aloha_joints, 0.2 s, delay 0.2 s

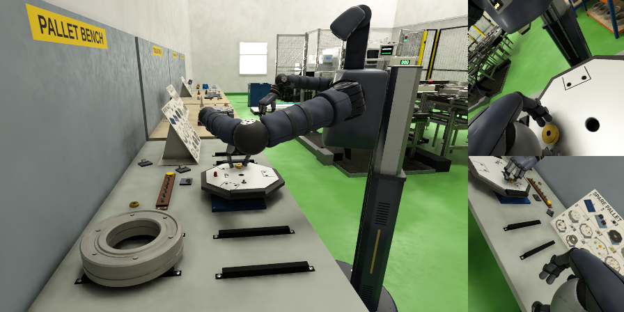R joints 65 84 -59 117 106 -62 -26, 439 -310 170, 0 1 -100, 57 82 0, 34, tips 15 22 124, 24 71 126, 7 71 126, -10 40 66, -21 39 60. L joints 71 48 -76 96 116 -91 -90, 430 182 83, -3 -2 -100, 73 68 -3, 39, tips 15 -20 125, 23 -74 126, 6 -74 126, -10 -39 62, -22 -39 57. Torso joints 694. Base. Camera 82 1141 463, 34 -88 -32, -93 -35 0
[1.239, 0.842, -1.323, 1.683, 2.033, -1.591, -1.563, 0.41, 0.015, -0.020, 0.125, 0.023, -0.074, 0.126, 0.006, -0.074, 0.126, -0.010, -0.039, 0.062, -0.022, -0.039, 0.057, 1.130, 1.471, -1.034, 2.041, 1.850, -1.083, -0.454, 0.35, 0.015, 0.022, 0.124, 0.024, 0.071, 0.126, 0.007, 0.071, 0.126, -0.010, 0.040, 0.066, -0.021, 0.039, 0.060, 0.694, 0.000, 0.000, 0.000]

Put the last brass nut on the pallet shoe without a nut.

[1.251, 0.851, -1.312, 1.695, 2.045, -1.600, -1.542, 0.41, 0.015, -0.019, 0.125, 0.023, -0.075, 0.126, 0.007, -0.074, 0.126, -0.010, -0.040, 0.066, -0.021, -0.039, 0.059, 1.130, 1.471, -1.034, 2.041, 1.850, -1.083, -0.454, 0.35, 0.015, 0.022, 0.125, 0.024, 0.071, 0.126, 0.007, 0.070, 0.125, -0.010, 0.040, 0.065, -0.021, 0.039, 0.059, 0.694, 0.000, 0.000, -0.001]
